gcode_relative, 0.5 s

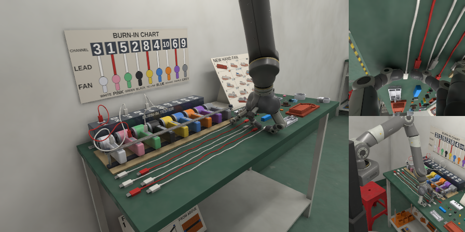R 363 -385 6, -3 -35 -94, 92 -38 11, 15, tips 0 -20 157, 30 123 159, 0 18 160, -30 125 157. Base. Camera 325 423 341, 45 -83 -33, -89 -45 -7

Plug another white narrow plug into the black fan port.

G91 G1 X-0.5 Y0.0 Z-1.7 A0.0 B0.0 C0.0 S5.6
M100 (thumb) 0.0 4.8 0.5
M100 (index) 0.0 -1.1 1.0
M100 (middle) 0.0 -5.3 -0.2
